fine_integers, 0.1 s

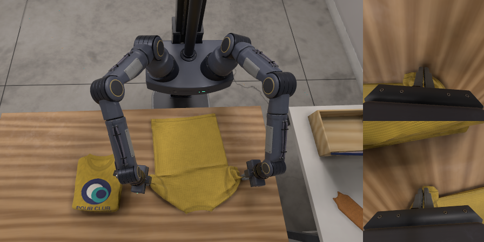R 625 -236 821, 4 21 -98, -98 18 0, 4. L 628 224 821, 3 -20 -98, 100 0 3, 3. Base. Camera 750 -150 1892, -36 8 -93, 7 100 6
62542,-23636,82060,-19039,22798,2019,381,62822,22404,82082,21023,20923,-1806,312,0,0,0

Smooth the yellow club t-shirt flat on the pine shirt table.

62556,-23605,82092,-19029,22791,2010,3470,62798,22374,82080,21026,20918,-1811,64,8,-2,-5
